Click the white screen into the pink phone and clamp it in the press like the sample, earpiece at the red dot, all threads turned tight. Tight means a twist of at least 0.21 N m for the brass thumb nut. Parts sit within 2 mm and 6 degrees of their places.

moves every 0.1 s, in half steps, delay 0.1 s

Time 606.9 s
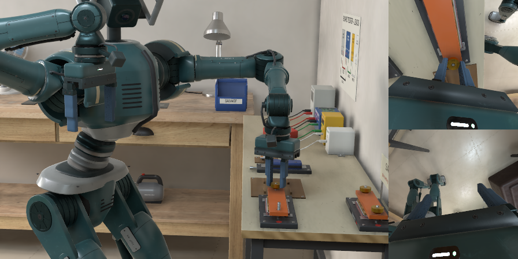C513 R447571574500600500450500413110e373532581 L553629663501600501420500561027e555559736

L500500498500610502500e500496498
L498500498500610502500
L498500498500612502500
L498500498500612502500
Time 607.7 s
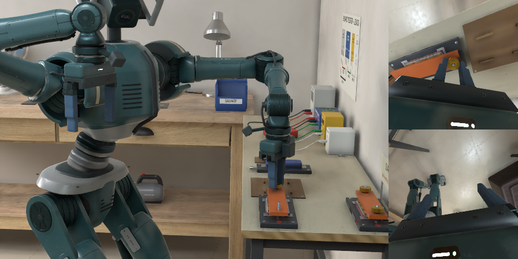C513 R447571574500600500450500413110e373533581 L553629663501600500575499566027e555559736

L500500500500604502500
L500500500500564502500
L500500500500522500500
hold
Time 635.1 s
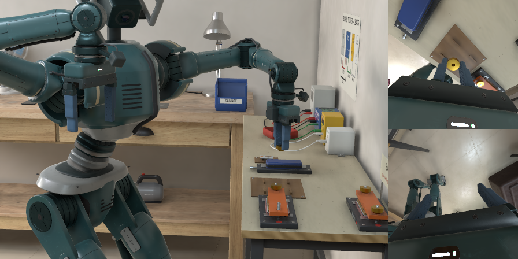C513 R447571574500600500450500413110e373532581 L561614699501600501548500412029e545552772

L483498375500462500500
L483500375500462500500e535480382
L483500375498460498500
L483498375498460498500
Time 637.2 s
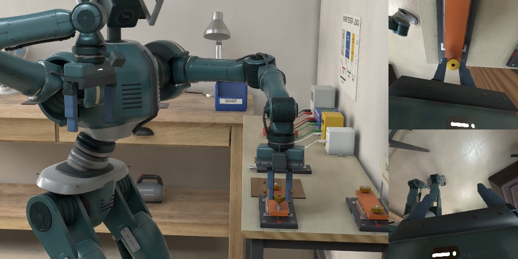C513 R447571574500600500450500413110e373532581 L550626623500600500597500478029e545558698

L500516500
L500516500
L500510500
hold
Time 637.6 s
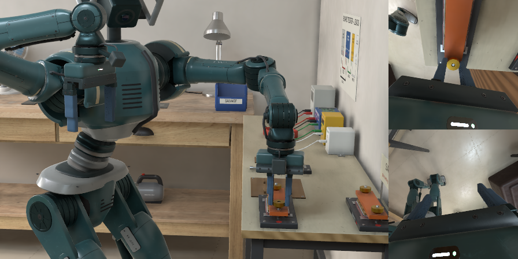C513 R447571574500600500450500413110e373532581 L550629623500600500598500478029e545559697

hold
L500504502500546500500
L500504502500592500500
L500504502502610500500
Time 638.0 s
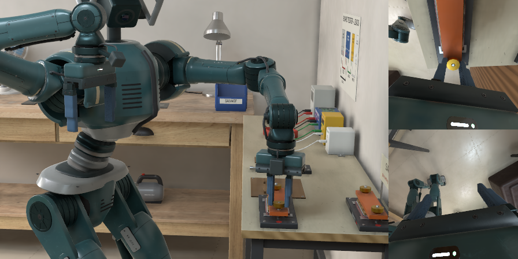C513 R447571574500600500450500413110e373532581 L550629623500600500590500456029e545560697

L498504502502612500500
L498504502502612500500
L498504502502612500500
L498504502502612500500
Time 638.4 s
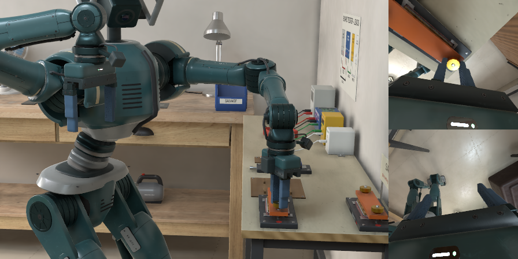C513 R447571574500600500450500413110e373532581 L550629623501600500518499402029e545561697

L498504502502612500500
L498504502502612500500
L498504502502612502500
L498504502502612502500
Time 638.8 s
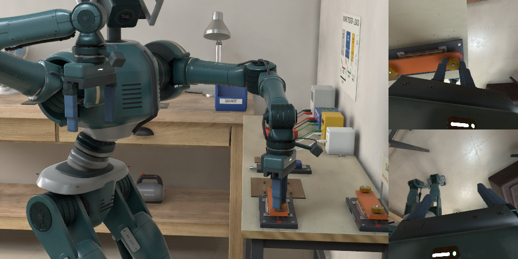C513 R447571574500600500450500413110e373532581 L550629623501600499439500421029e545562698

L499504504502612500500
L499504504502612500500
L499504504502610500500
L499504504502612500500
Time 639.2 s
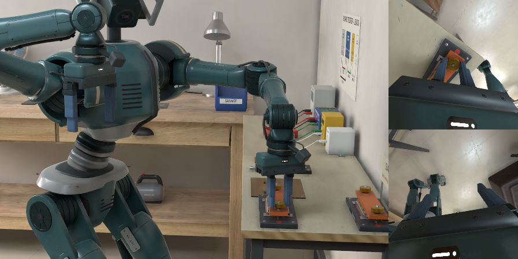C513 R447571574500600500450500413110e373532581 L550629623500600499400500492029e545563698

L499502504502612500500
L499502504502612500500
L499502504502612500500e500496498
L501502504502612500500
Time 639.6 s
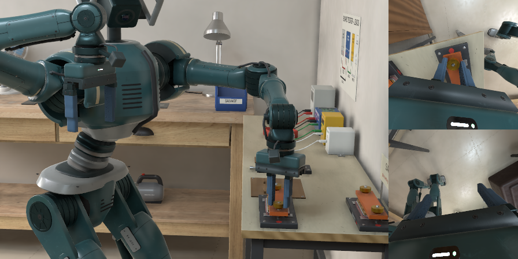C513 R447571574500600500450500413110e373532581 L550629623500600499421501561029e545563698

L501502504502612500500
L501502504502612500500
L500502502502612500500
L500502502502612500500
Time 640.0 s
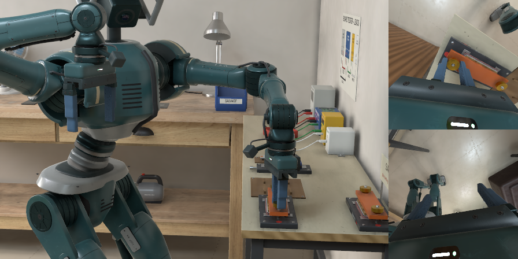C513 R447571574500600500450500413110e373532581 L550629623500600499503501600029e545564698

L500502502502612498500
L500502502502610500500
L500502502502610500500
L500502502502610500500
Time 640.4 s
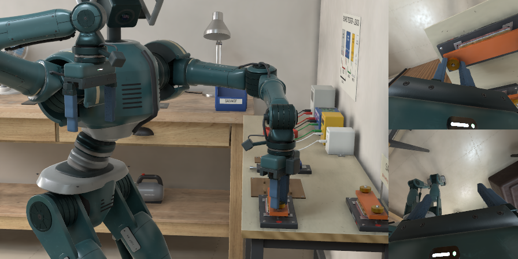C513 R447571574500600500450500413110e373532581 L550629623500600500569500572029e545564698

L500502502502602500500
L500502502502564500500
hold
hold
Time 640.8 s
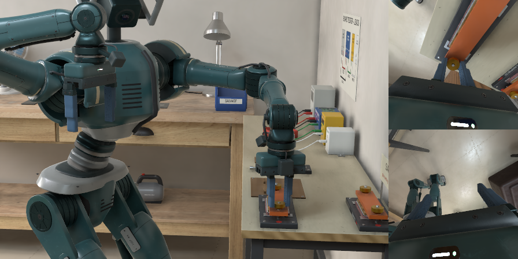C513 R447571574500600500450500413110e373532581 L550629623500600500598500520029e545564698

hold
L500502502500454500510
L500502502500406500507
L500502502500388500500
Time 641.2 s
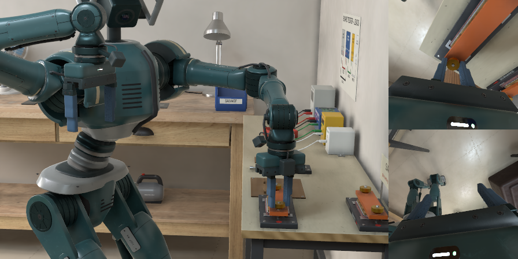C513 R447571574500600500450500413110e373532581 L550630624500600500585500552036e545565698

L500500498500390498500
L500498498500390498500
L500498498500390500500e498492500
L500500500498390500500
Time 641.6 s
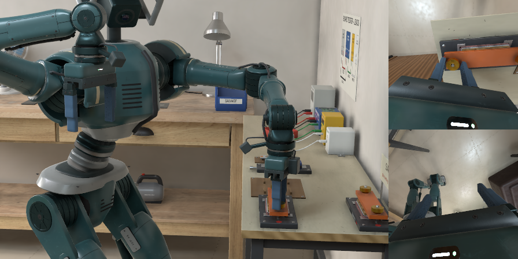C513 R447571574500600500450500413110e373532581 L550630623500600500518500598036e545564698

L498502500498390500500
L500502502500390500500
L500498500500390500500
L500498500500390500500
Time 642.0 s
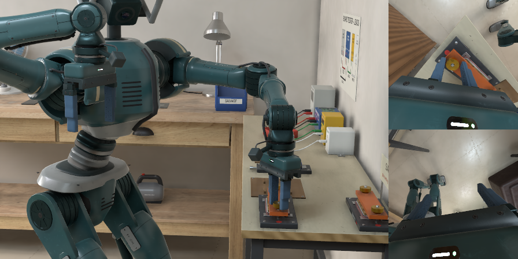C513 R447571574500600500450500413110e373531581 L550630623500600500439500580036e545563698

L500500500498388500500
L500500500498390500500e502492500
L500500500500390500500
L500498498500390500500
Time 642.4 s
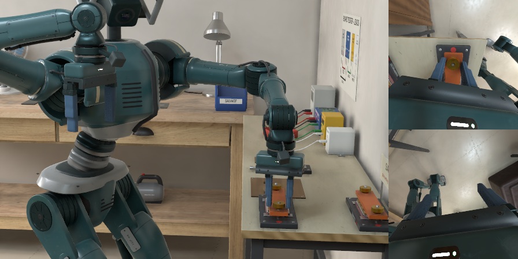C513 R447571574500600500450500413110e373532581 L549630624500600500400500508036e545562698

L500498500500390500500
L500502500500390500500
L500502500500390500500
L500500500500390500500
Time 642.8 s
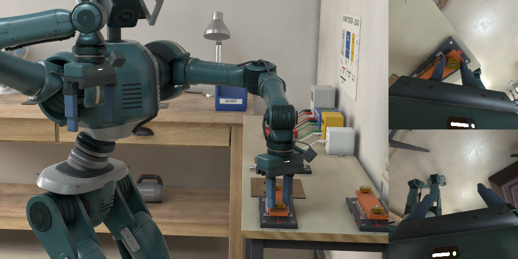C513 R447571574500600500450500413110e373532581 L549630623500600500427500431036e545562698

L500498500500390498500
L500500500500390498500
L500500500498390500500
L500500500498390500500
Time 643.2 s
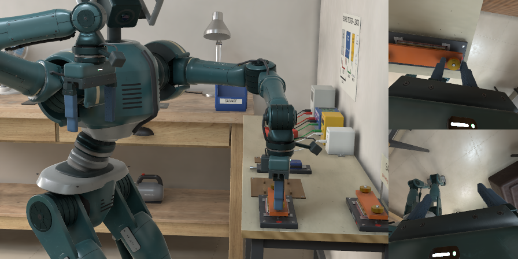C513 R447571574500600500450500413110e373532581 L549630623501600500503500400036e545561698

L500500500500390500500
L500500500500388500500
L500500500500388500500
L500500500500390500500e497490496
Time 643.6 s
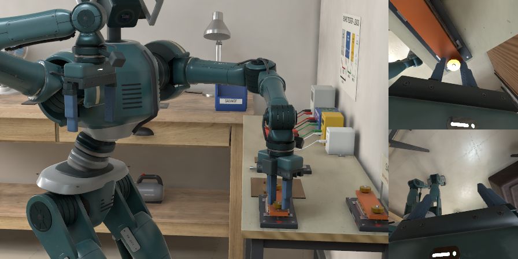C513 R447571574500600500450500413110e373532581 L549630624501600500576500435036e545561697

L500500500500406500485
L500500500500482500500
L500500500500566500500
L498500500500604500500
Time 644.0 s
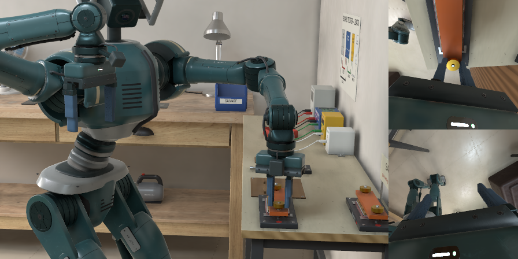C513 R447571574500600500450500413110e373532581 L550630623501600500585499448029e545560697

L498500500500612500500
L498500500500610502492
L498500500502610502500
L496500501502610500500
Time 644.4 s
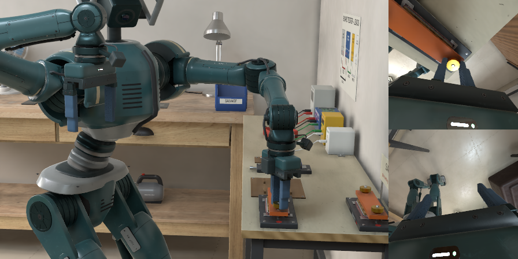C513 R447571574500600500450500413110e373532581 L550630623500600500518500402029e545561697

L496500503502612500500
L496500503502612502500
L496500503502612502500
L497500505502610500500
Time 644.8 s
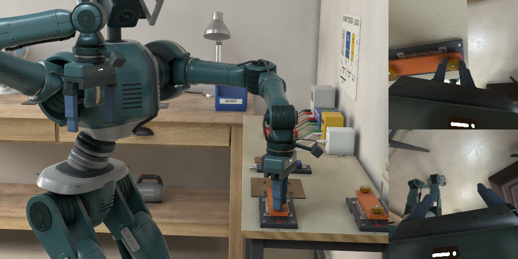C513 R447571574500600500450500413110e373532581 L550630623501600499447500415029e545562698

L497500505502610500500
L497500505502612500500
L499500504502612500500
L499500504504610499500
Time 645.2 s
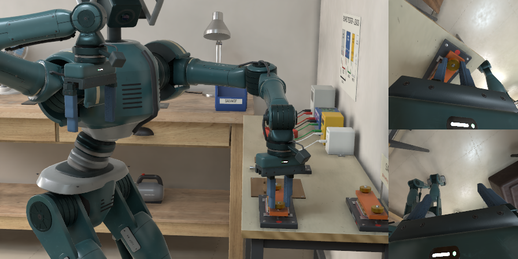C513 R447571574500600500450500413110e373532581 L550630623501600499400500493028e545563698

L499502504504610499500
L499502504502610500500
L501502504502612500500
L501502504502612500500
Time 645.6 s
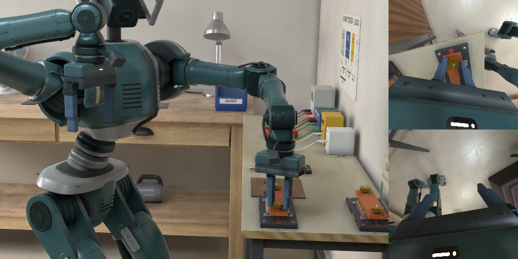C513 R447571574500600500450500413110e373532581 L549630623500600499421501561028e545563698

L501502504502610500500
L501502504502608500500
L501502504502610500500
L501502504502612500500
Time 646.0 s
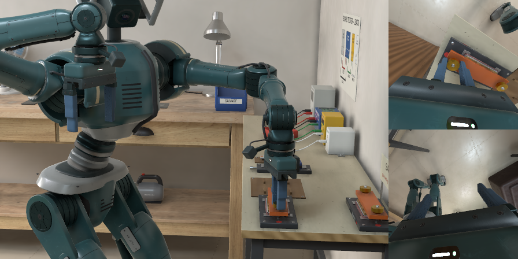C513 R447571574500600500450500413110e373532581 L549630623500600499503501600028e545564698

L500502502502610500500
L500502502502610500500
L500502502502610500500
L500502502502610500500
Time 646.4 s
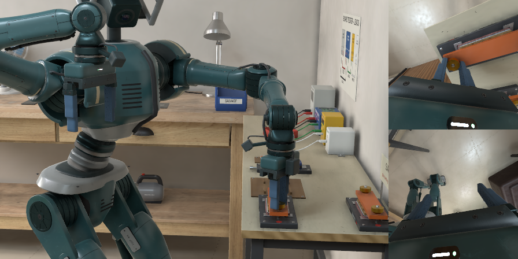C513 R447571574500600500450500413110e373532581 L549630623500600499569501572028e545565698

L500502502502602498500
L500502500502566498500
hold
hold
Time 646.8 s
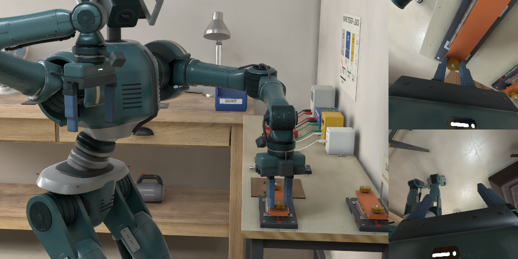C513 R447571574500600500450500413110e373532581 L550630623500600500598500521028e545565698

hold
L500500500500454500510
L500500500500406500507e499494496
L500500500500390500500
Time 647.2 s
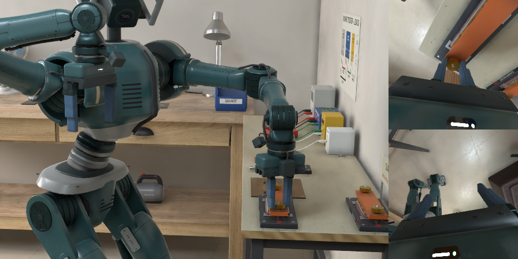C513 R447571574500600500450500413110e373532581 L550630624500600500590500543034e545565698

L500500500500390500500
L500500500500390500500
L500500500500390498500
L500500500500390498500
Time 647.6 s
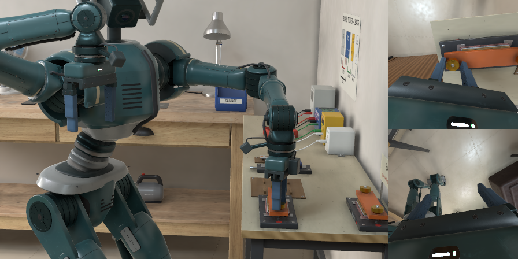C513 R447571574500600500450500413110e373532581 L550630623500600500528500596035e545564698

L500500500498390500500
L500500500498390500500
L500500500500390500500
L500500500500388500500
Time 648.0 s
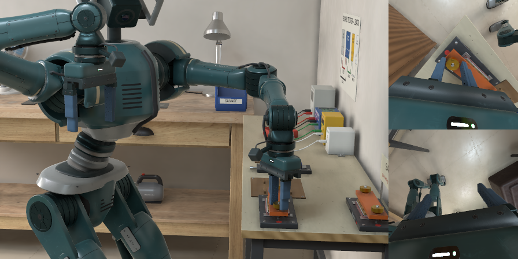C513 R447571574500600500450500413110e373532581 L550630624500600500439500579035e545564698

L500500500500390500500e500490498
L500500500498390500500
L500498498498390500500
L500500500500390500500
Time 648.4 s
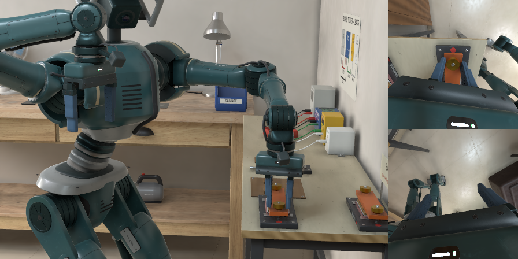C513 R447571574500600500450500413110e373533581 L549630623500600499402500519035e545563698

L500500500500390500500
L500500500500390500500
L500500500500388500500
L500500500500388500500
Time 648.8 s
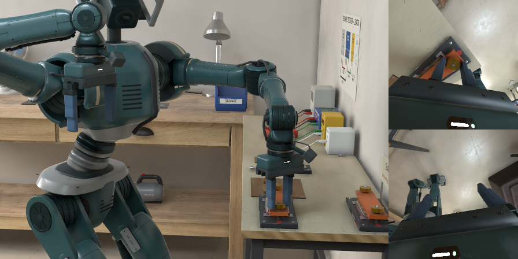C513 R447571574500600500450500413110e373533581 L550630623500600500420500440035e545562698

L500500500500390500500
L500500500500390500500
L500500500500390498500
L500500500500390498500
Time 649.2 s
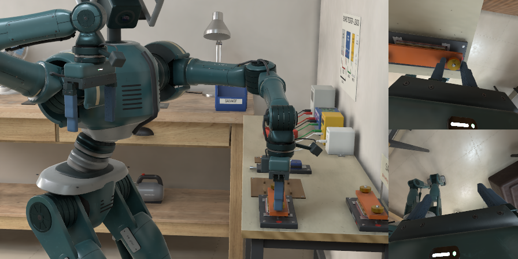C513 R447571574500600500450500413110e373533581 L550630624500600500502500400035e545561697

L500500500500390500500
L500500500498390500500
L500500500498390500500
L500500500500390500500
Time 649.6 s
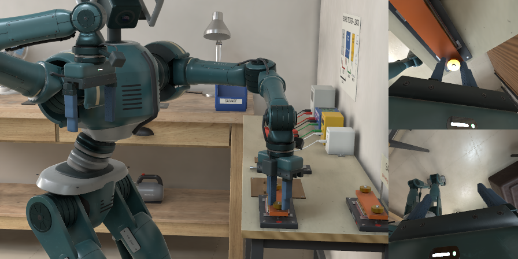C513 R447571574500600500450500413110e373533581 L549630623501600499576499435035e545561698

L500500500500404500485
L500500500500482500500
L500500500500566500500
L498500500502604502500
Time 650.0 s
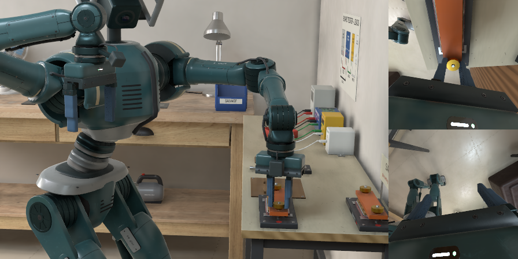C513 R447571574500600500450500413110e373533581 L550630623501600500590499456028e545560697

L498500500502612502500
L498500500500612500500
L498500502500612500500
L498500502502612500500
